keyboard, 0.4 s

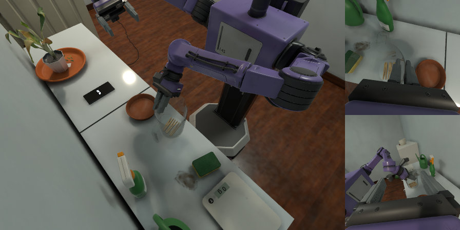R -182 358 599, 58 15 -80, -81 14 -57, 94. L -69 559 380, -39 79 -47, -71 6 70, 14. Camera 1562, -3 85 53, 100 3 0

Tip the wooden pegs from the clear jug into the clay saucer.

L> a22 r23 w26 i15 e3 j3 x14
